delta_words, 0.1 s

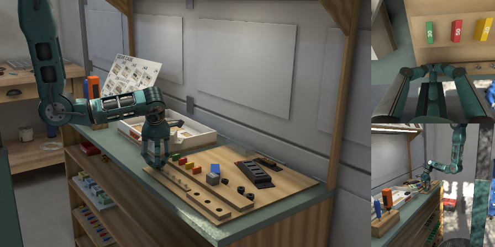R -96 516 1117, 1 100 0, 1 0 -100, 5, tips 0 -10 153, 10 6 153, -10 6 153. Base. Camera 1389, 0 32 95, 100 1 0

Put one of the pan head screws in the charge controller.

R left 1 down 1 tipaway 0 close 5t500504498i494497497m506496497 B500500500
